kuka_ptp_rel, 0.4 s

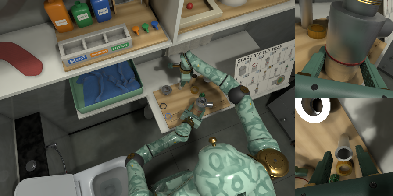R joints 91 21 -76 56 -142 115 105, 641 -193 905, 0 0 -100, 94 -34 0, 44. L joints 53 2 -85 87 -11 -35 -106, 468 -226 845, 55 -80 -24, -83 -57 0, 61. Torso joints 268. Base. Camera 163 199 1898, 41 -14 -90, -35 -94 -1

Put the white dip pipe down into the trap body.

R: PTP_REL {A1 0.18, A2 -0.06, A3 -0.07, A4 -0.12, A5 0.07, A6 0.17, A7 -0.15}
R: GRIP(26.1)
L: GRIP(51.8)
